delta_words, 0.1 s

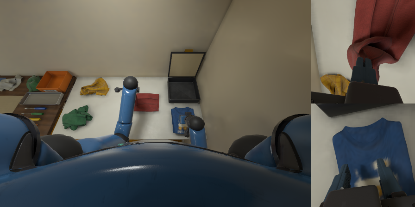R 202 705 250, 0 88 47, 100 0 -1, 50. L -166 645 417, -16 93 33, -1 33 -94, 2. Base. Head 0 63. Camera 811, 0 89 46, 100 0 0

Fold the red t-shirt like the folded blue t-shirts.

R right 0 tipaway 0 L right 27 down 3 ccw 1 tipleft 4 close 1
